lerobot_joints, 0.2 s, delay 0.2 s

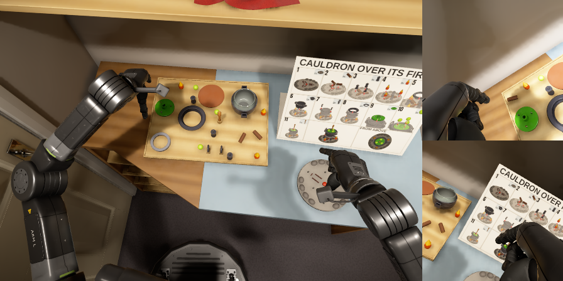R joints 46 107 -6 122 102 -70 42, 394 -376 231, 10 18 -98, 99 -14 7, 72, tips 15 -12 123, 15 106 124, 6 44 74, -10 40 66, -21 39 60. L joints 108 21 -64 77 61 -98 48, 621 94 228, 0 0 -100, -100 0 0, 72, tips 15 12 123, 15 -106 124, 6 -44 75, -10 -40 66, -22 -39 60. Torso joints 186. Base. Camera 201 -126 927, 37 4 -93, 1 -100 -4
{"right_j1.pos": 46.1, "right_j2.pos": 107.3, "right_j3.pos": -5.7, "right_j4.pos": 121.6, "right_j5.pos": 102.3, "right_j6.pos": -69.9, "right_j7.pos": 42.0, "right_grip.pos": 75, "right_thumb_x.pos": 15.1, "right_thumb_y.pos": -12.3, "right_thumb_z.pos": 123.0, "right_index_x.pos": 15.4, "right_index_y.pos": 105.5, "right_index_z.pos": 123.8, "right_middle_x.pos": 6.0, "right_middle_y.pos": 43.7, "right_middle_z.pos": 74.5, "right_ring_x.pos": -9.7, "right_ring_y.pos": 40.3, "right_ring_z.pos": 66.4, "right_little_x.pos": -20.9, "right_little_y.pos": 39.2, "right_little_z.pos": 60.0, "left_j1.pos": 107.5, "left_j2.pos": 20.9, "left_j3.pos": -63.8, "left_j4.pos": 77.3, "left_j5.pos": 60.6, "left_j6.pos": -97.6, "left_j7.pos": 48.2, "left_grip.pos": 75, "left_thumb_x.pos": 15.1, "left_thumb_y.pos": 12.3, "left_thumb_z.pos": 123.0, "left_index_x.pos": 15.3, "left_index_y.pos": -105.5, "left_index_z.pos": 123.8, "left_middle_x.pos": 6.1, "left_middle_y.pos": -43.7, "left_middle_z.pos": 74.5, "left_ring_x.pos": -9.7, "left_ring_y.pos": -40.3, "left_ring_z.pos": 66.2, "left_little_x.pos": -21.7, "left_little_y.pos": -39.1, "left_little_z.pos": 60.0, "t1.pos": 185.9, "forward.pos": 0.0, "left.pos": 0.0, "turn_left.pos": 0.0}

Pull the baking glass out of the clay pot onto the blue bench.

{"right_j1.pos": 57.7, "right_j2.pos": 91.2, "right_j3.pos": -18.5, "right_j4.pos": 113.8, "right_j5.pos": 91.3, "right_j6.pos": -73.3, "right_j7.pos": 45.8, "right_grip.pos": 75, "right_thumb_x.pos": 14.9, "right_thumb_y.pos": -12.0, "right_thumb_z.pos": 123.1, "right_index_x.pos": 15.4, "right_index_y.pos": 105.7, "right_index_z.pos": 124.1, "right_middle_x.pos": 5.9, "right_middle_y.pos": 43.4, "right_middle_z.pos": 74.9, "right_ring_x.pos": -9.8, "right_ring_y.pos": 40.5, "right_ring_z.pos": 66.5, "right_little_x.pos": -21.0, "right_little_y.pos": 39.5, "right_little_z.pos": 60.4, "left_j1.pos": 107.4, "left_j2.pos": 21.0, "left_j3.pos": -63.8, "left_j4.pos": 77.4, "left_j5.pos": 60.6, "left_j6.pos": -97.5, "left_j7.pos": 48.2, "left_grip.pos": 75, "left_thumb_x.pos": 15.1, "left_thumb_y.pos": 12.0, "left_thumb_z.pos": 123.1, "left_index_x.pos": 15.4, "left_index_y.pos": -105.7, "left_index_z.pos": 124.1, "left_middle_x.pos": 6.0, "left_middle_y.pos": -43.7, "left_middle_z.pos": 74.9, "left_ring_x.pos": -9.7, "left_ring_y.pos": -40.5, "left_ring_z.pos": 66.4, "left_little_x.pos": -21.4, "left_little_y.pos": -39.4, "left_little_z.pos": 60.3, "t1.pos": 186.5, "forward.pos": 0.0, "left.pos": 0.0, "turn_left.pos": 0.0}
